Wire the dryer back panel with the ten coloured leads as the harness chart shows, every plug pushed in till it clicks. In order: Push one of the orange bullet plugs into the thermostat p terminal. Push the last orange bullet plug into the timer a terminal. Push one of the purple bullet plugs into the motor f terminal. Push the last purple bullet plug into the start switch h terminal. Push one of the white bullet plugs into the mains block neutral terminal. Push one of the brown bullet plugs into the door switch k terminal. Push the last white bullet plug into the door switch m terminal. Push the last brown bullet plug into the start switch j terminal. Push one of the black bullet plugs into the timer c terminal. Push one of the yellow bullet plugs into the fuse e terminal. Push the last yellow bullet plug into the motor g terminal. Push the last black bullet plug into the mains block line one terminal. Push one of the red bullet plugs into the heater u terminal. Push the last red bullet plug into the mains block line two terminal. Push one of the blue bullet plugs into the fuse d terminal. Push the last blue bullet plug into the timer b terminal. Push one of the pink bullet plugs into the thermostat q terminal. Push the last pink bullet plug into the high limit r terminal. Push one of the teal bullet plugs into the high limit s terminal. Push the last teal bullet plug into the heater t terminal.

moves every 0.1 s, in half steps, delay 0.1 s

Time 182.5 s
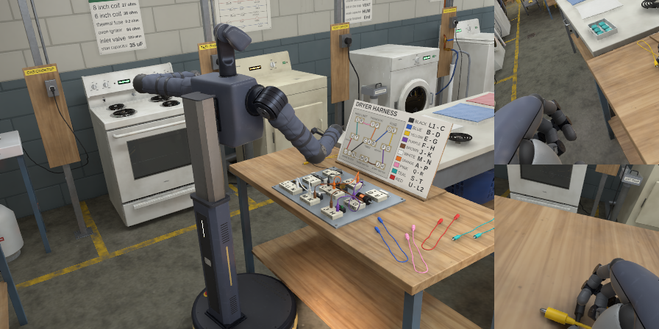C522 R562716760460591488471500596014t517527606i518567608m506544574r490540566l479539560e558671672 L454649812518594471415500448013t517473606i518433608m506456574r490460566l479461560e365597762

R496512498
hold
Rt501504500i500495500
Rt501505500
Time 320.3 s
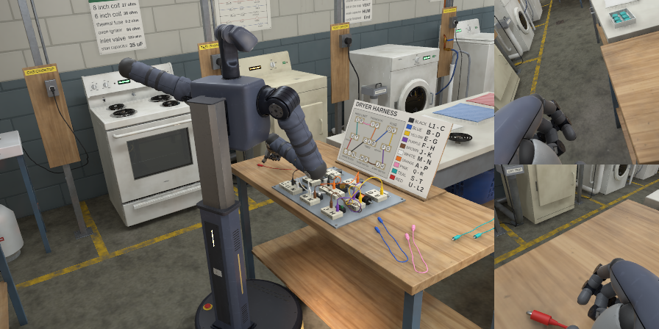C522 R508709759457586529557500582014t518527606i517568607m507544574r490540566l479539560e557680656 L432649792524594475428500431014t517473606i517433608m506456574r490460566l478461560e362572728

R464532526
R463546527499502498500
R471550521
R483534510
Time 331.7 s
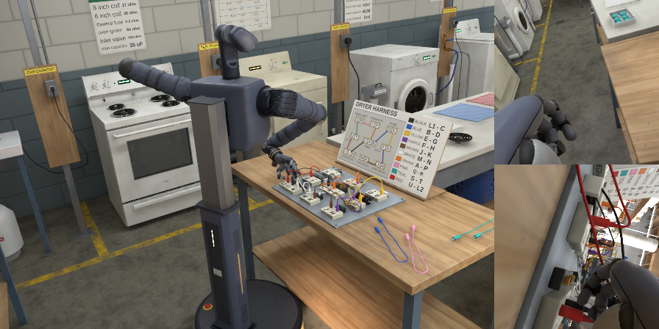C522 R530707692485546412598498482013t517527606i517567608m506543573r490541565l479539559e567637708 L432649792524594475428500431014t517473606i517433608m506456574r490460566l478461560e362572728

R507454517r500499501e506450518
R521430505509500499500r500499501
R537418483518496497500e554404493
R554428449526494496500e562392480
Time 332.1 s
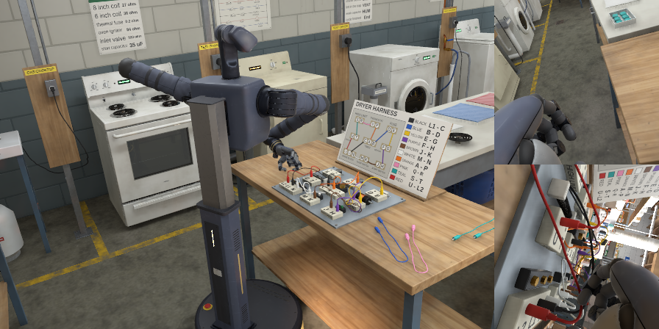C522 R535693693487552416599498483013t517527606i517567608m506543574r490540566l479539559e574621709 L432649792524594475427500431014t517473606i517433608m506456574r490460566l478461560e362572728

R564444422533494494500e574400456
R570452413535494494500e582416433
R576456421536492496500
R589468456539492496500
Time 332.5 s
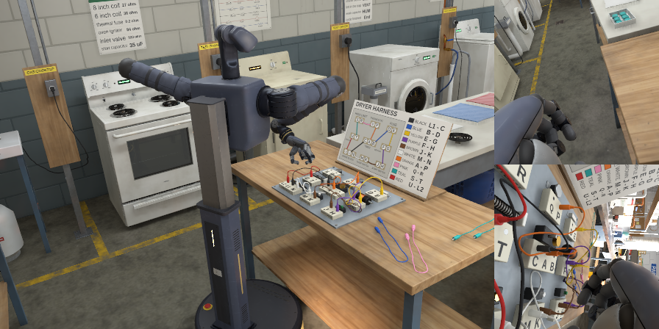C522 R548684678492571430599498487013t517527606i517567608m506543574r490540566l479539559e586606701 L432649792524594475427500431014t517473606i517433608m506456574r490460566l478461560e362573728

R605480491539492496500e571442380
R614490504534494495500
R616496500526496496500
R618498489523496498500e542496332
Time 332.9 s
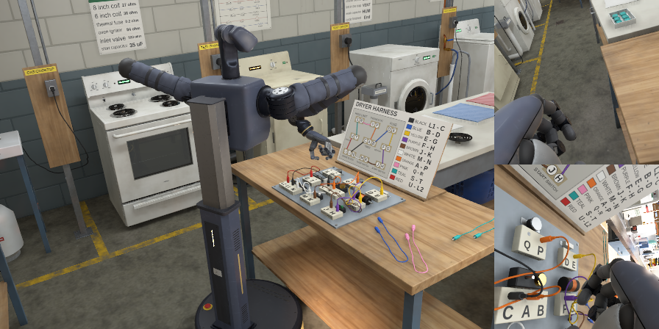C522 R574680676497588453600499492013t517527606i517567608m506543574r490540566l479539559e604590668 L432649792524594475428500431014t517473606i517433608m506456574r490460566l478461560e362572728

R617500475520494498500e533532299
R613500451519496496500e505534292
R602498434518496494500
R578500427515496497500
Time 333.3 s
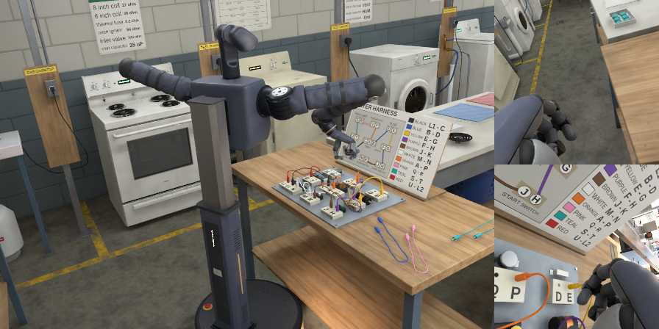C522 R598680668498594467600500495013t517527606i517567608m506543574r490540566l479539559e606596623 L433649792524594475427500431014t517473606i517433608m506456574r490460566l478461560e362573728

R559502428510498497500
R549502425510498497500e404586335
R543502412510498497500e378570351
R540500395509498496500e365532371
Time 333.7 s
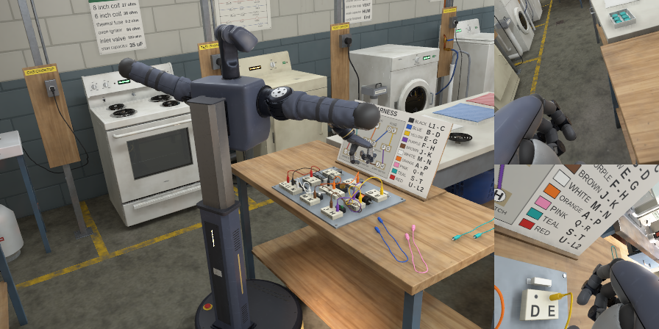C522 R609681652499597476600500496013t517527606i517567608m506543574r490540566l479539559e586612586 L432649792524594475428500431014t517473606i517433608m506456574r490460566l478461560e362572728

R527498384510498497500e348510385
R513498377513498498500e329498399
R489500379520496498500e312488424
R468502387523496498500e324446447
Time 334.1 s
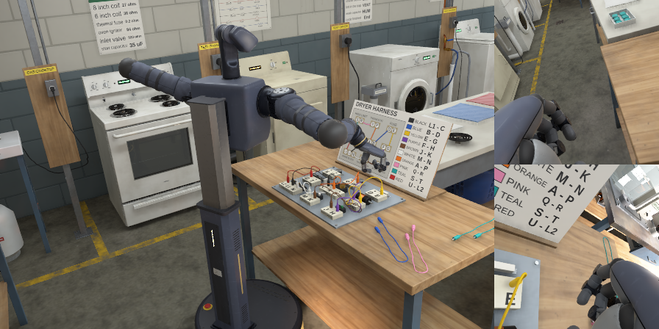C522 R612681627500599487600500499013t517527606i517567608m506543574r490540566l479539559e549612564 L432648792524594475428500431014t517473606i517433608m506456574r490460566l478461560e362572728

R456506411526496498500e357418472
R450512437529496499500e399406494
R460520448533494498500e450392509
R490536438540492501500e494418512
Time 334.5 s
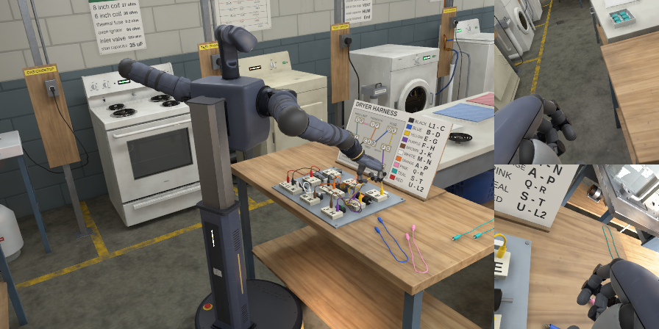C522 R602683612501600508600499502013t517527606i517567608m506543574r490540566l479539559e527591562 L432649792524594475428500431014t517473606i517433608m506456574r490460566l478461560e362572728

R522550428542492504500
R550552415541494502500
R559554418538494502500
R547566449536494501500
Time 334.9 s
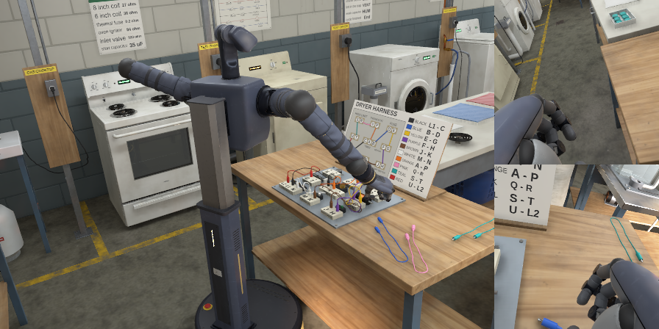C522 R610694595497592538600500507013t517527606i517567608m506543574r490540566l479539559e541587564 L432648792524594475427500431014t517473606i517433608m506456574r490460566l478461560e362572728

R528576480528494502500
R511566502521496502500e536574501
R501548509513498501500
R497524507
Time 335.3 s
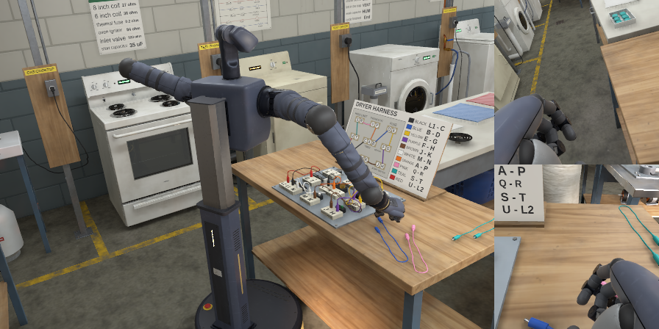C522 R613708594494584553599500511013t517527606i517567608m506543574r490540566l479539559e551602564 L432649792524594475427500431014t517473606i517433608m506456574r490460566l478461560e362573728

hold
hold
R501500502500500500500
hold
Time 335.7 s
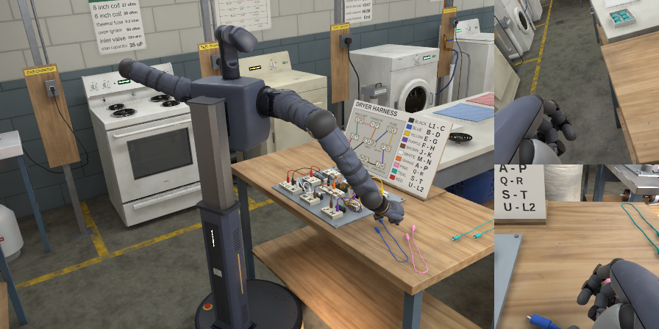C522 R613709595494584553599500511013t517527606i517567608m506543574r490540566l479539559e551603564 L432649792524594475428500431014t517473606i517433608m506456574r490460566l478461560e362573728

R497504507
R493520527500502500500e481526494 Le498500501
R490534541498504501500e453556490
R492540537e437576491
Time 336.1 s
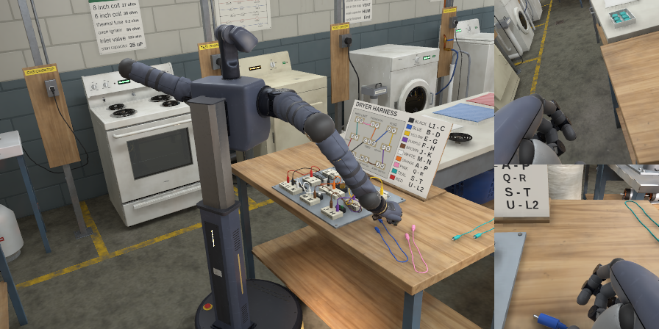C522 R612713600495584553600500510013t517527606i517567608m506543574r490540566l479539559e546609563 L432649792524594475428500431014t517473606i517433608m506456574r490460566l478461560e362573728

R495540528e438586500
R497532517499502498500e455570506
R499518508e478532504
Re496506501
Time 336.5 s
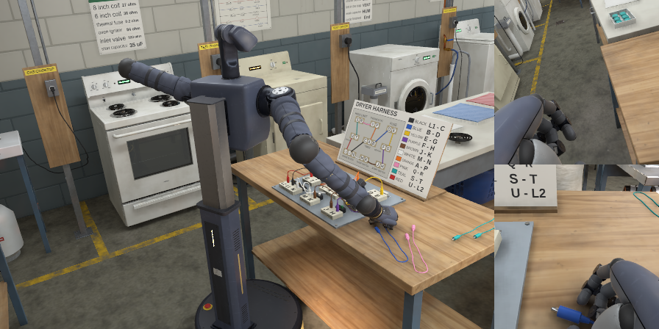C522 R612719604496585553600500508013t517527606i518567608m506543574r490540566l479539559e536623564 L432649792524594475427500431014t517473606i517433608m506456574r490460566l478461560e362573728

hold
Rt500504501i500495500
hold
Ri500495500
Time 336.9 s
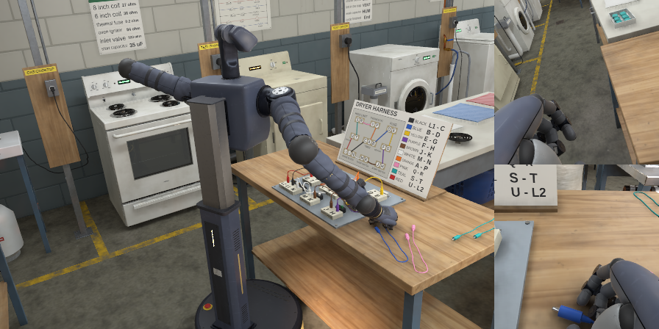C522 R611719604496585553600500508009t518530606i518564608m506543574r490540566l479539559e536623564 L432649792524594475427500431014t517473606i517433608m506456574r490460566l478461560e362573728

Rt500503500i501495500
Ri501495500
Ri501495500
Rt499502500i500495500
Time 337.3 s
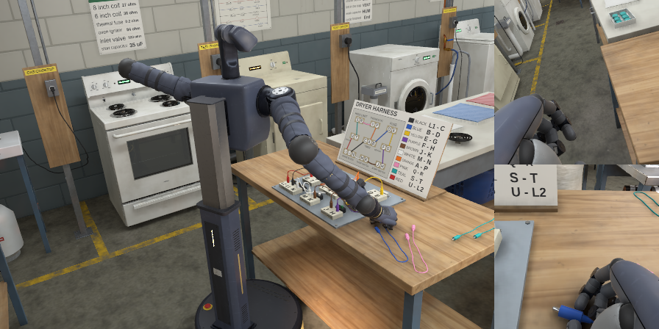C522 R611719604496585553600500508003t518532606i519559608m506543574r490540566l479539559e536623564 L432649792524594475427500431014t517473606i517433608m506456574r490460566l478461560e362573728

Rt499503500i500495500
Rt500500499i500499499
Rt500505498i501495497m500500499r500500498l500501499
Rt501508496i502492495m500500497r500500497l500500497
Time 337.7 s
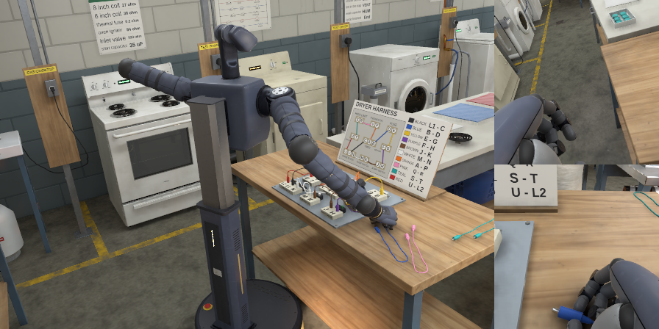C522 R612719604496585553600500508002t518533606i519557607m506543573r490540566l479539559e536623564 L432649792524594475428500431014t517473606i517433608m506456574r490460566l478461560e362573728

Rl501500497
Rt500508496i501492496m500500497r500500497l501500497
Rt500505498i500494498m500500497r500500497
Rt499504499i500496498m500500497l500500498
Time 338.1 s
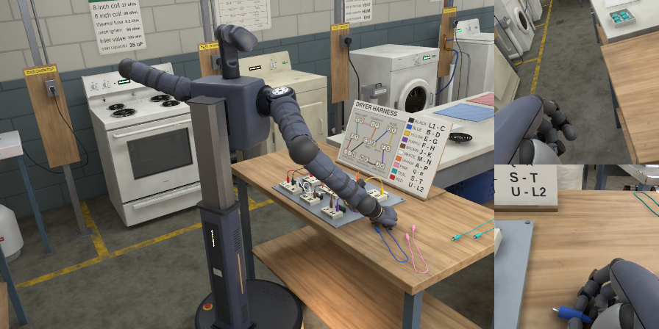C522 R611719604496585553600500508000t518534606i519556607m506543570r490540562l479539555e536623564 L432649792524594475428500431014t517473606i517433608m506456574r490460566l478461560e362573728

Rt500504498i501495497m500500497r500500497l500500498
Rt500506498i501494497m500500497l500500498
R500490500498500501500t501510495i502489494m500500497r500501498l500501498
R500466500496498501500t502517490i504484489m500501498
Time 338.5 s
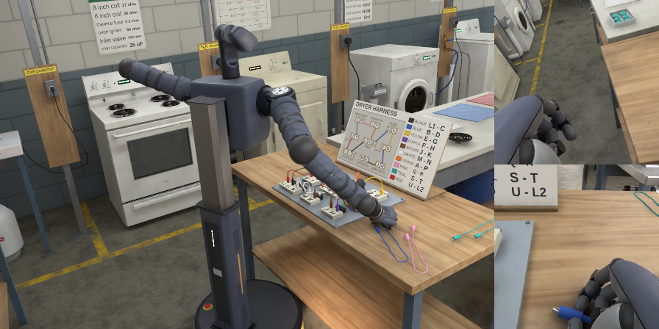C522 R611719604496585552600500508000t518534606i519556608m506543566r490540559l479540553e536622563 L432649792524594475428500431014t517473606i517433608m506456574r490460566l478461560e362573728

R503436508487498499500m500501498r500501498l500501499
R506408525475496496500t501512493i502488492m500501498l500501499
R508394541464494494500t501512494i502488493r499501498l500501499
R509396553459494495500t501514492i502486491m500501499l500501499
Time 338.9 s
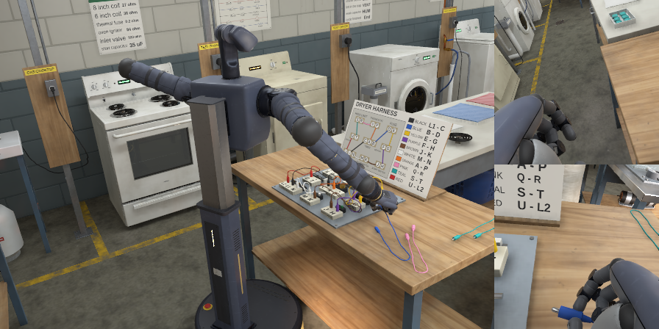C522 R613701608497593536599499511001t518534606i522556608m506544563r490541557l478541552e542599562 L432648791524594475428500431014t517473606i517433608m506456574r490460566l478461560e362573728

R510408559458494493500t502517490i500484489r500501499e572368542
R510422562455494493500t503519488i500482487r500502499e573392553
R510438562453494492500t504521486i503480485e582416562
R510456565451492491500
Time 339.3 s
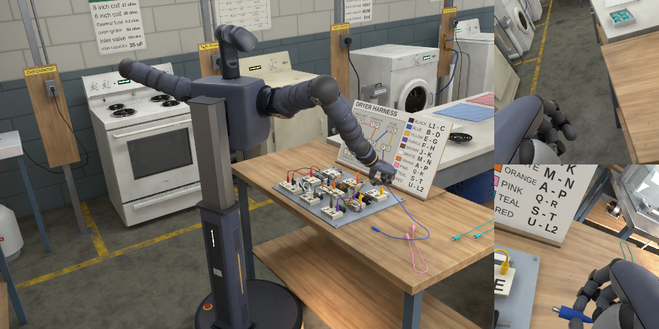C522 R615685618500600507599498515000t517535606i519556608m506545563r490543556l478542551e554578570 L432649792524594475428500431014t517473606i517433608m506456574r490460566l478461560e362573728

R510474565451492491500
R510488562451494491500
R510494562452494488500
R509498560452494488500
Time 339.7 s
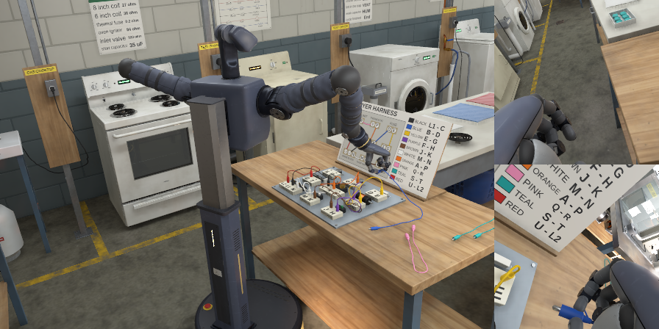C522 R617679632510594467598497522000t517535606i519556608m506545563r490543556l478542551e578578584 L432649792524594475428500431014t517473606i517433608m506456574r490460566l478461560e362573728

R510502559451494486500
R510508559451494486500
R510518559452496485500
R510530559451496483500
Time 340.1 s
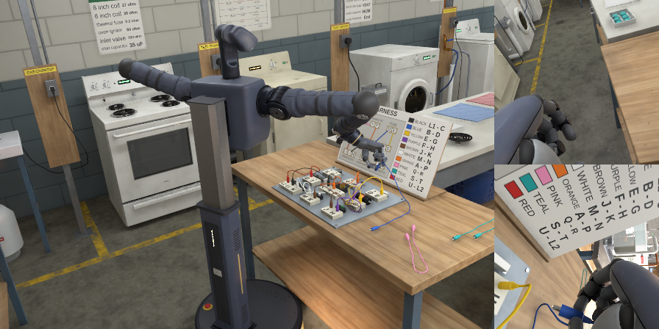C522 R619680644520575437596497527000t518535606i519556608m506545563r490543556l478542551e595606597 L432648792524594475428500431014t517473606i517433608m506456574r490460566l478461560e362573728

R507538551455496486500e532628583
R502538533470496489500e524566571
R500532517483498493500t503518489i504482488e527510557
R501528509489498495500t503514492i503486491m500500499r500501499l500501499e526488560
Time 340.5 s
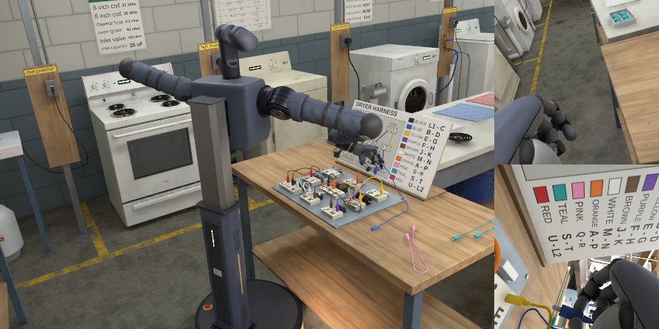C522 R620687652527556422595496530000t518535606i519556608m506545563r490543556l478542551e601623613 L432649792524594475428500431014t517473606i517433608m506456574r490460566l478461560e362573728

R503528508489498495500t502510495i502490494e524486554
R503530508489498495500t502509495e518496556
R502536506490500497500e513506555
R500544503490500497500i502491495r500499500e508514549
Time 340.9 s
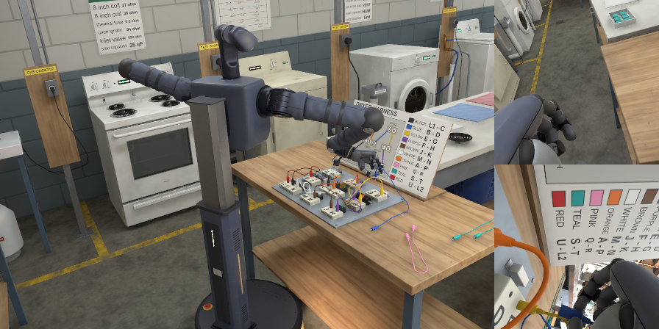C522 R621694653530549418595496532001t519535606i519556608m506545562r490544555l478543550e605622625 L432649792524594475428500431014t517473606i517433608m506456574r490460566l478461560e362573728

R500538500
R499520498
R499504498500500500500i501490494m500500501l500499501
hold
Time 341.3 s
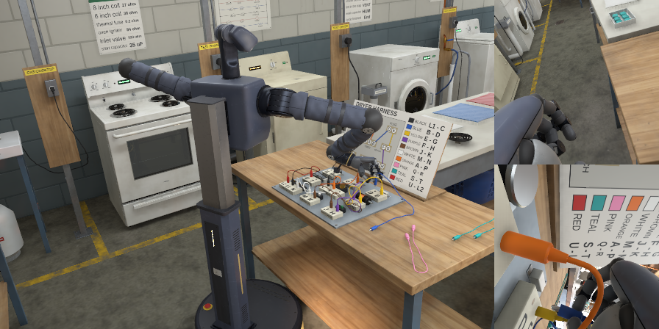C522 R621699653530546416595496532001t519535606i520556608m506545562r490543555l478542550e605624629 L432649792524594475427500431014t517473606i517433608m506456574r490460566l478461560e362573728

hold
Rl501500500
hold
hold
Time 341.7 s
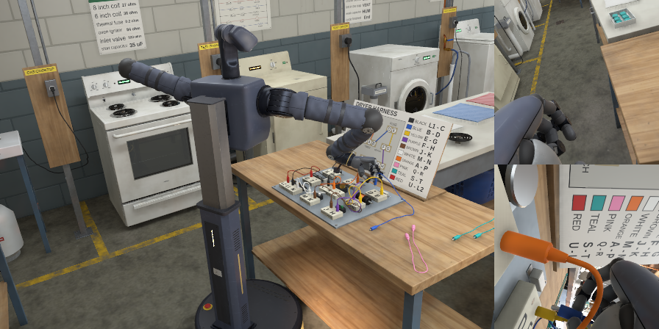C522 R621699653530546417595496532001t519535606i520556608m506545563r490543555l478542551e605624629 L432649792524594475428500431014t517473606i517433608m506456574r490460566l478461560e362573728

hold
R499508498500498500500
R499516498
R500520500
